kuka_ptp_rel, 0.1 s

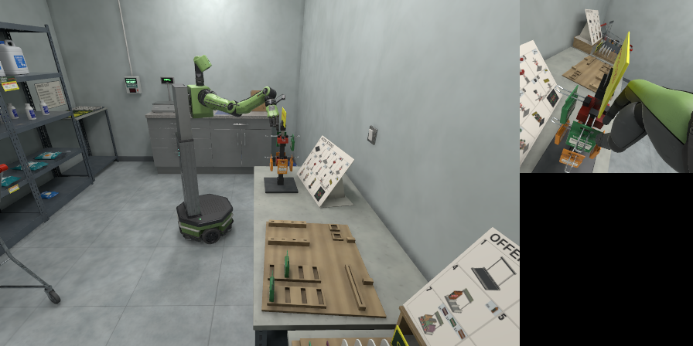R joints 63 72 42 -89 56, 317 -838 1188, 15 -14 -98, -42 -91 7, 8, tips 15 30 125, 16 64 125, 7 44 74, -10 40 66. Torso joints 729. Base. Camera -344 -2148 1579, 35 84 -42, 92 -39 1

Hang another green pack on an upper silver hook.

PTP_REL {A1 0.56, A2 0.29, A3 1.08, A4 -0.77, A5 -0.48}
